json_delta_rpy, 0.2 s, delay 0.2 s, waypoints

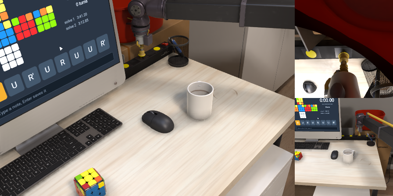R 897 397 51, 0 0 -100, 21 -98 0, 0. Camera 51 1211 698, 58 -57 -59, -72 -69 -5

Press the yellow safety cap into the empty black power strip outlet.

{"arm": {"position": {"x": 1.1, "y": -0.1, "z": -4.5}, "rotation": {"roll": 0.0, "pitch": -0.1, "yaw": 0.5}}}
